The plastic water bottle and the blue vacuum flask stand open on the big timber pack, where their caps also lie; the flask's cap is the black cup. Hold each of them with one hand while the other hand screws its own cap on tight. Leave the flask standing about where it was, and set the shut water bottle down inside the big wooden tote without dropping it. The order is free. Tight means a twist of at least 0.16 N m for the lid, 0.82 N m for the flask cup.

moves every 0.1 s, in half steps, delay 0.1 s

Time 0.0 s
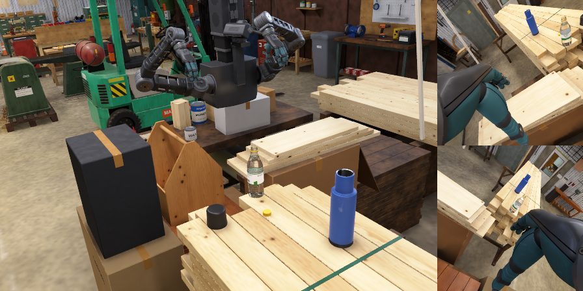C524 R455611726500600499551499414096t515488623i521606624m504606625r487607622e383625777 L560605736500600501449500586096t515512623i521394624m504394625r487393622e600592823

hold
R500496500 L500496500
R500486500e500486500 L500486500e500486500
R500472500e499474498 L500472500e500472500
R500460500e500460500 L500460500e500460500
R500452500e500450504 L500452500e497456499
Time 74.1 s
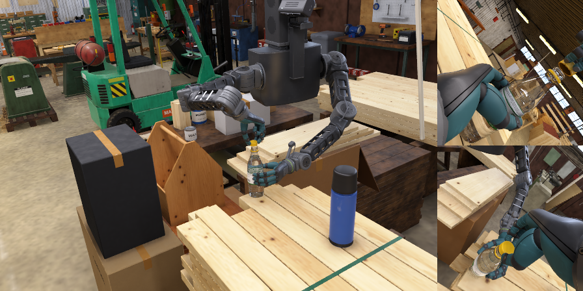C524 R520645586500600500582500557023t516531623i524569625m505568625r490542556e459616643 L521679588400499501501500600054t515486625i521418625m504417625r487416622e630657672

Lt502470493i499520497m500511499
hold
Lt502469493r500505500
hold
hold
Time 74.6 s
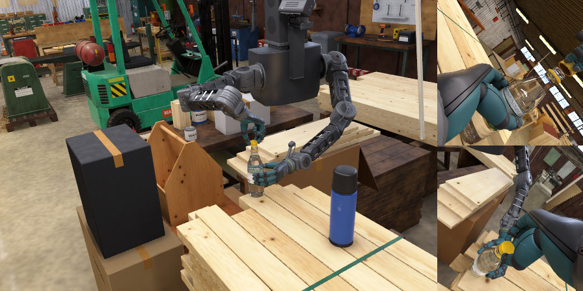C524 R520644586500600500582500557023t516531623i524569625m505568625r490542556e459616643 L521679588400499501501500600053t516486625i520419625m504418625r487417622e630657672

R500504500
R501506502
R504508502
R504508502
R502510503
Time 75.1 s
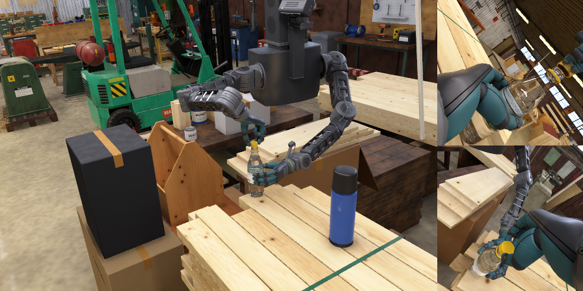C524 R521646586500600500582500557023t516531623i524569625m505568625r490542556e459616643 L521679588400499501501500600053t516486625i520419625m504418625r487417622e630657672

R501512502
R500510500
R500508500
hold
R500506500
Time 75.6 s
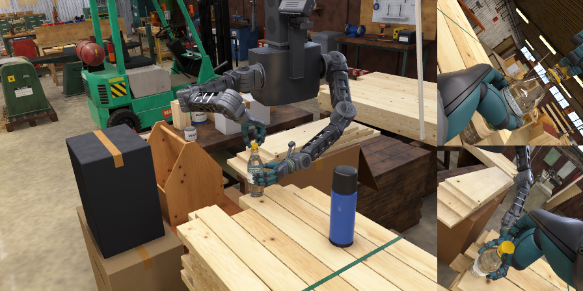C524 R521648586501600500582499557023t516531623i524569625m505568625r490542556e458616644 L520679588400499501501500600053t516487625i520419625m504419625r487418622e630657672

Lt500469492
hold
hold
R500500500
R500494500
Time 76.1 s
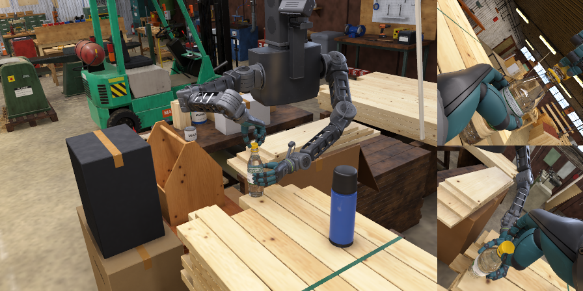C524 R521647586501600500582499557023t516531623i524569625m505568625r490542556e459616644 L520679588400499501501500600053t515487624i520419625m504418625r487417622e630657672

R500488500
R500484500
hold
R500496500
hold
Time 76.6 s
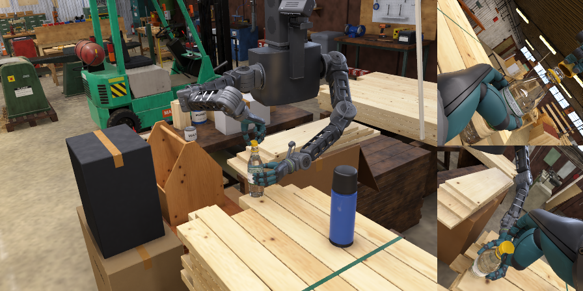C524 R521645586500600500582500557023t516531623i524569625m505568625r490542556e459616643 L521679588400499501501500600053t515487624i520419625m504418625r487417622e630657672

hold
R502502499498500501500
hold
R503504501497500499500
R501508502
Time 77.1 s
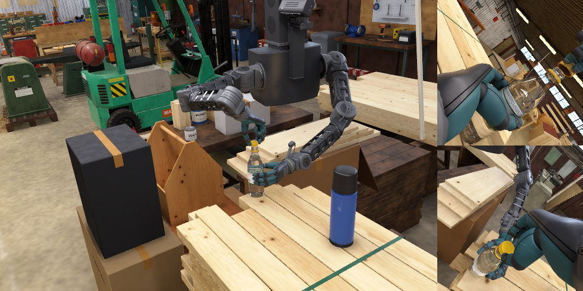C524 R521645586500600499582500557023t516531623i524569625m505568625r490542556e459616644 L521679588400499501501500600053t515487624i520419625m504418625r487417622e630657672

R500510500t503527489i497485496m501487494r500501500
R500510500
R500510500 L500500500
R500508500
hold
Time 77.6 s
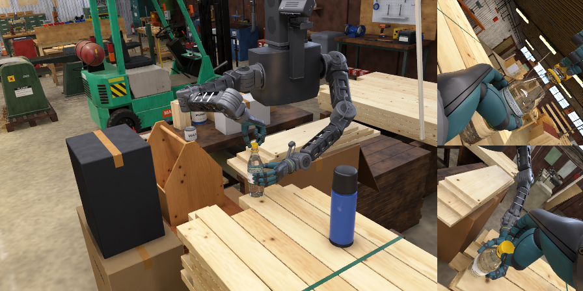C524 R521647586501600498582500557024t517530623i523569625m507568624r490543556e458616644 L520679588400499501501500600053t515487624i520419625m504418625r487417622e630657672

R500506500
hold
hold
R500500500
R500494500t501527489m500488496
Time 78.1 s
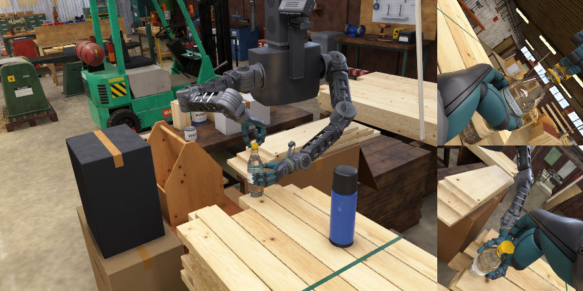C524 R521647586501600498582500557024t517530623i523569625m507568624r490543556e458616644 L520679588400499501501500600053t515487624i520419625m504418625r487417622e630657672

R500488500
R500484500
hold
R500496500
hold
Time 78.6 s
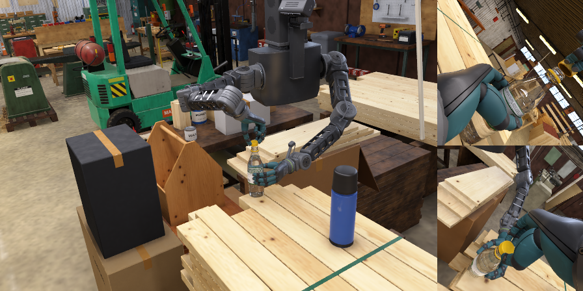C524 R521645586500600499582500557024t516531623i523570625m507568624r490543556e459616644 L521679588400499501501500600053t515487624i520419625m504418625r487417622e630657672

hold
R500500500498500501500
R501502502
R501504502497500499500
R500508500497500499500
